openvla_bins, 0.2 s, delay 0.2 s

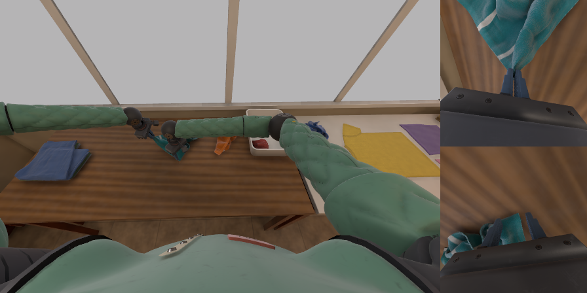R -233 47 860, 0 60 80, -54 67 -51, 50. L -415 -63 892, 4 39 92, -15 91 -38, 5. Base. Head 0 52. Camera 795, 0 -61 -79

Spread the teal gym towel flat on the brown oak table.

121 128 136 128 127 127 117 128 128 128 128 128 128 15 128 128 128 128 128
